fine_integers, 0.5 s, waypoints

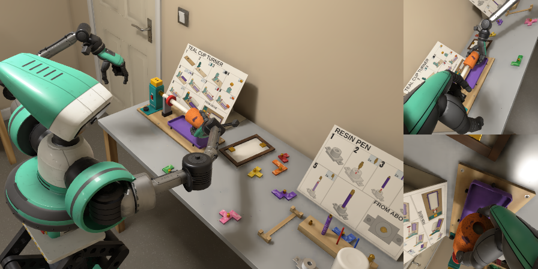R 694 102 113, 36 93 2, 1 2 -100, 61, tips 19 10 124, 21 85 125, 4 89 125, -12 84 122, -28 83 109. L 404 301 312, -1 0 -100, -82 58 1, 37, tips 15 -11 124, 15 -82 125, 6 -43 74, -10 -40 66, -21 -39 59. Base. Camera -251 -870 1068, 56 56 -61, 74 -67 6
69428,10212,11279,-15263,2894,-2903,6133,1876,1038,12418,2108,8456,12520,394,8885,12521,-1242,8443,12165,-2767,8279,10929,40409,30076,31245,14417,-27759,-50,3675,1470,-1086,12420,1494,-8197,12508,621,-4326,7393,-985,-4032,6598,-2149,-3872,5920,0,0,0

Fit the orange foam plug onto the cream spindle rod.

69143,10329,11337,-15234,2889,-2770,6585,1918,738,12446,2076,8676,12531,395,9185,12539,-1250,8731,12173,-2767,8579,10929,40333,30100,31269,14418,-27763,-54,3699,1488,-1011,12411,1493,-8182,12507,622,-4344,7338,-990,-4046,6544,-2122,-3870,5899,0,0,0
